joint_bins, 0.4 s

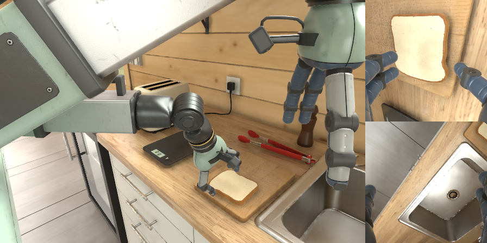R joints 34 115 151 0 -115 -74, 479 -460 312, 0 0 -100, 77 64 0, 126, tips 0 -75 146, 12 74 147, -12 74 147. L joints -44 87 163 -20 -69 48, 580 -230 70, 44 1 -90, -90 0 -44, 71, tips 0 45 145, 12 -44 147, -12 -44 146. Torso joints 715. Camera 200 -555 451, 57 72 -40, 77 -64 -6

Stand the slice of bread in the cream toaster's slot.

128 128 128 128 128 128 255 128 128 128 128 128 128 128 128 128 127 127 129 128 128 128 145 128 128 128 128 128 128 128 128 128 128
